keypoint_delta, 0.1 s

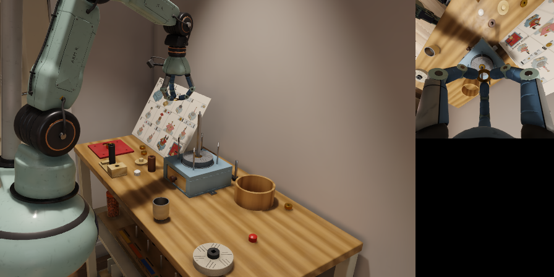R -93 341 1242, -1 100 1, 62 0 78, 23, tips 0 -21 133, 16 9 133, -16 9 133. Base. Camera 641, 2 36 93, 100 -5 0

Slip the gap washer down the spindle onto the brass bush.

R558501484511500512492500488t500504498i495497497m505497497 B500500500
